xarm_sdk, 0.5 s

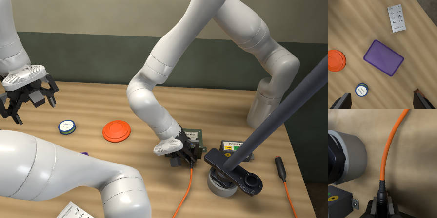R 126 24 47, -38 -33 -87, 65 57 -50, 12. L 420 345 291, 0 0 -100, 0 100 0, 85. Camera -166 448 794, 49 -50 -71, -71 -71 1
right.set_servo_cartesian([126.0, 24.0, 46.7, -150.1, 0.1, 131.1])
right.set_gripper_position(121)
left.set_servo_cartesian([419.6, 345.3, 290.6, -180.0, 0.0, -180.0])
left.set_gripper_position(850)

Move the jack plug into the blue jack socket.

right.set_servo_cartesian([124.7, 25.4, 46.7, -150.0, -0.3, 131.1])
right.set_gripper_position(362)
left.set_servo_cartesian([419.4, 345.3, 290.6, -180.0, 0.0, -180.0])
